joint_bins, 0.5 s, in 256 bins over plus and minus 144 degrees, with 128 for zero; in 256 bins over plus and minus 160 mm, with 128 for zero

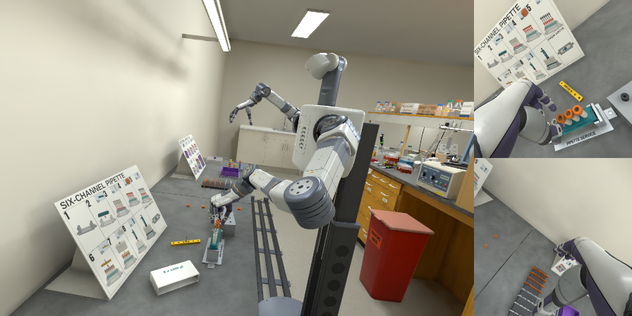R joints 82 103 -51 129 -86 81 -151, 376 -409 462, 0 0 -100, 100 0 0, 96, tips 15 -12 123, 21 106 124, 4 106 125, -13 107 122, -28 104 102. L joints 46 54 -81 129 14 -78 83, 442 178 125, 4 1 -100, -100 -5 -4, 13, tips 14 -27 124, 15 -66 126, 7 -45 66, -10 -42 59, -22 -41 53. Torso joints 805. Base. Camera 434 1026 565, -4 -98 -22, -99 2 12

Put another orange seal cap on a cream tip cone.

128 128 128 128 128 128 128 255 128 128 128 128 128 128 128 128 128 128 128 128 128 128 128 129 118 127 130 128 120 128 36 128 127 128 129 129 129 128 129 132 128 128 130 128 130 131 128 128 128 128
